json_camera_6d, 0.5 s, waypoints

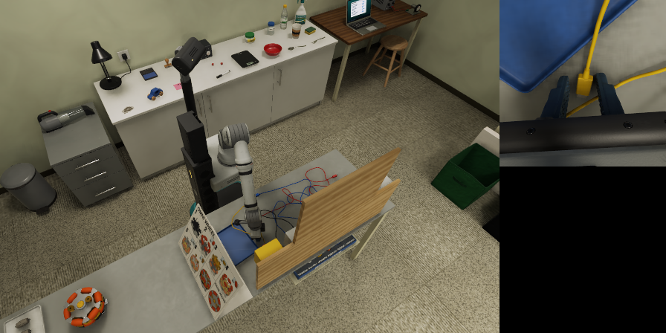R 42 360 1584, 13 62 78, 1 -78 62, 32. Base. Camera 1481, -1 -62 -78
{"arm": {"position": [0.042, 0.360, 1.584], "rotation": [-0.992, 0.070, 0.106, 0.011, -0.784, 0.620], "gripper": 0.032}, "base": [0.000, 0.000, 0.000]}

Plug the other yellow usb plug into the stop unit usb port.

{"arm": {"position": [0.051, 0.360, 1.583], "rotation": [-0.945, -0.020, 0.325, 0.222, -0.769, 0.599], "gripper": 0.032}, "base": [0.000, 0.000, 0.000]}
